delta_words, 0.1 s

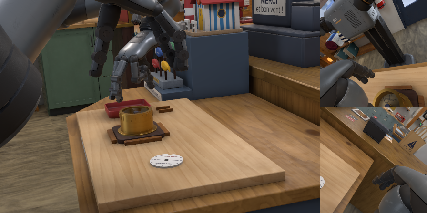R -42 106 635, 0 100 0, 97 0 24, 96, tips 17 -13 122, 29 106 123, 6 107 125, -18 107 121. L -76 224 995, -1 100 0, 64 0 77, 96, tips 17 13 122, 29 -106 123, 6 -107 125, -13 -40 67. Camera 1195, -2 26 96, 100 7 0

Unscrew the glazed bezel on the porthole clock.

R down 1 near 1t500500500 L down 3 near 1t500500500r500500500
